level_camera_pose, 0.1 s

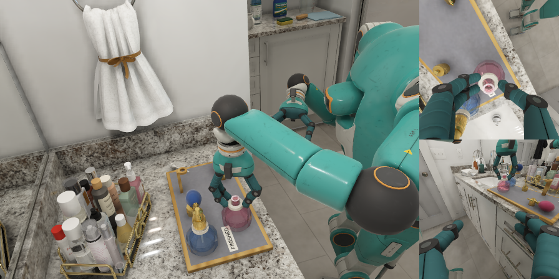R 186 557 824, -30 30 -90, -95 -1 31, 91, tips 0 -55 145, 12 54 147, -12 54 147. L 8 542 555, 0 100 1, 94 1 -35, 29, tips 0 24 145, 12 -22 146, -12 -23 147. Base. Camera 633, -5 55 83, 100 10 0
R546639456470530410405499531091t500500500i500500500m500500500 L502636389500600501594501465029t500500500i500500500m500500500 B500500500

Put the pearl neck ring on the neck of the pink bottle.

R546639456470530410405499531092 L502636389500600501595501468027m500501500
